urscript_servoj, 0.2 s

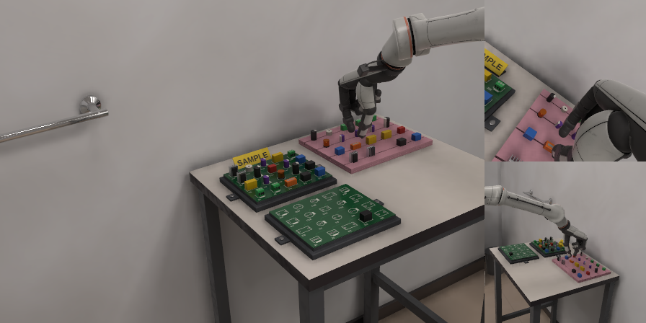R joints 5 33 74 -1 38 -22, 835 -28 70, 5 1 -100, 100 3 5, 4, tips 21 48 177, 22 85 178, 9 62 106, -14 57 94, -30 55 85. Torso joints 348. Base. Camera -234 803 654, 81 -39 -44, -46 -88 -8
servoj([0.0890, 0.5843, 1.2928, -0.0223, 0.6696, -0.3798])
rq_move(248)
set_thumb([0.021, 0.048, 0.177])
set_index([0.022, 0.085, 0.178])
set_middle([0.009, 0.062, 0.106])
set_ring([-0.014, 0.057, 0.094])
set_little([-0.030, 0.055, 0.085])
set_torso([0.348])
set_base([0.000, 0.000, 0.0000])

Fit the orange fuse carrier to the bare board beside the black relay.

servoj([0.0886, 0.5861, 1.3053, -0.0165, 0.6511, -0.3779])
set_index([0.022, 0.085, 0.179])
set_middle([0.009, 0.061, 0.105])
set_base([0.000, 0.000, 0.0001])
